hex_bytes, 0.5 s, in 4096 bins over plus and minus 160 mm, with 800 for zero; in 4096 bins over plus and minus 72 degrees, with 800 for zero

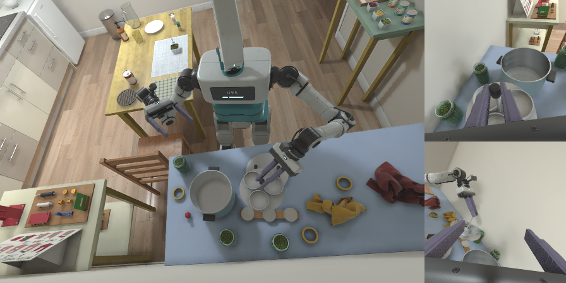R -287 728 478, 69 7 -72, -65 -36 -66, 128. L 39 863 256, -68 62 -40, -50 0 87, 21. Base. Camera 1161, -17 87 47, 98 19 0

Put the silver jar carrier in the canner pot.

800800800800800800000B07B53BBA800800800FF5800800800
